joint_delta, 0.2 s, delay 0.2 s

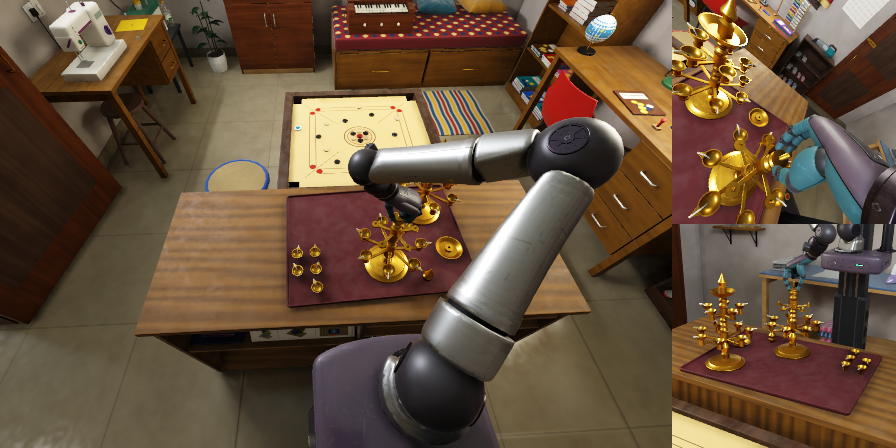R joints 41 57 64 107 97 -89 -32, 487 -78 1061, 1 0 -100, -4 -100 0, 19, tips 14 29 124, 24 63 125, 6 62 125, -10 43 56, -22 41 51. Torso joints 842. Base. Head -6 54. Camera 14 146 1717, 58 -6 -81, -10 -100 0

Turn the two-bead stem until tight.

R452563459293755374828485t505533486i497484495m500486494r500500500l501499501 B500500500 E500500
